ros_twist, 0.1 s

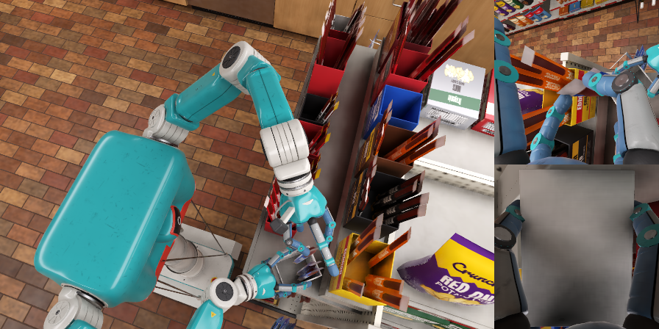R 482 0 65, 67 55 -50, -17 77 61, 111, tips 0 -63 125, 62 0 125, 0 61 125, -63 0 125. L 493 25 335, 50 -56 -66, -77 -64 -4, 20, tips 0 17 123, 84 0 118, 0 -16 123, -76 0 122. Camera 412 -115 974, -13 37 -92, 95 32 -1

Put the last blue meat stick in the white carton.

right_twist: {linear: {x: 0.000, y: 0.000, z: 0.000}, angular: {x: 0.00, y: 0.00, z: 0.00}}
right_gripper: {position: 0.095}
right_thumb: {thumb_x: 0.000, thumb_y: 0.000, thumb_z: 0.000}
right_index: {index_x: 0.000, index_y: 0.000, index_z: 0.000}
right_middle: {middle_x: 0.000, middle_y: 0.000, middle_z: 0.000}
right_ring: {ring_x: 0.000, ring_y: 0.000, ring_z: 0.000}
left_twist: {linear: {x: 0.015, y: -0.014, z: -0.174}, angular: {x: 0.06, y: 0.07, z: 0.00}}
left_gripper: {position: 0.005}
left_thumb: {thumb_x: 0.000, thumb_y: 0.000, thumb_z: 0.000}
left_index: {index_x: 0.000, index_y: 0.000, index_z: 0.000}
left_middle: {middle_x: 0.000, middle_y: 0.000, middle_z: 0.000}
left_ring: {ring_x: 0.000, ring_y: 0.000, ring_z: 0.000}
